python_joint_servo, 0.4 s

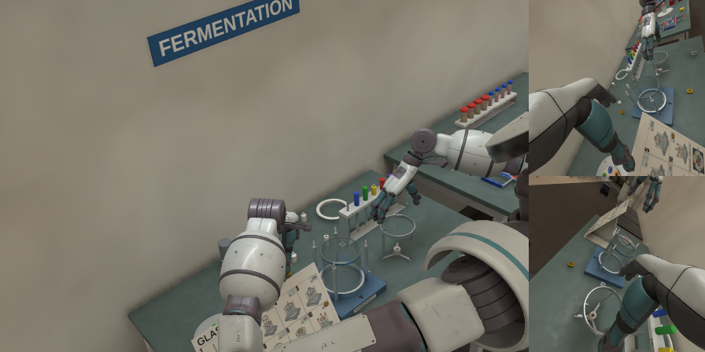R joints 49 52 -37 100 89 -75 -51, 625 -262 197, 1 0 -100, 17 98 0, 119, tips 21 -22 147, 30 137 149, 6 138 150. L joints 68 62 -53 119 76 -65 2, 609 211 328, 1 1 -100, -67 74 0, 119, tips 21 14 152, 30 -130 154, 6 -130 154. Torso joints 542. Base. Camera -359 892 1378, 70 -46 -55, -61 -79 -12
right.servo_j([0.847, 0.907, -0.639, 1.749, 1.552, -1.316, -0.886])
right.gripper.move(0.119)
right.move_thumb(0.021, -0.022, 0.147)
right.move_index(0.030, 0.137, 0.149)
right.move_middle(0.006, 0.138, 0.150)
left.servo_j([1.180, 1.085, -0.930, 2.071, 1.334, -1.128, 0.039])
left.gripper.move(0.119)
left.move_thumb(0.021, 0.014, 0.152)
left.move_index(0.030, -0.130, 0.154)
left.move_middle(0.006, -0.130, 0.154)
torso.move(0.542)
base.move(0.000, 0.000, 0.000)

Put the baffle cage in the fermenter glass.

right.servo_j([0.832, 0.903, -0.644, 1.737, 1.540, -1.302, -0.902])
left.servo_j([1.181, 1.084, -0.930, 2.071, 1.334, -1.129, 0.039])
